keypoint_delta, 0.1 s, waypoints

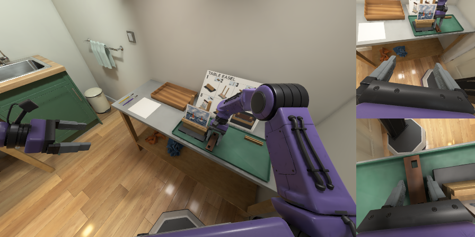R 207 606 392, -24 88 -41, -86 0 51, 54. L -333 345 243, 63 65 43, 58 -1 -82, 94. Camera 632, 0 73 69, 100 0 0

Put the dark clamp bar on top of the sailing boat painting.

R500501500465500520534499480 L501500499499500502497500501
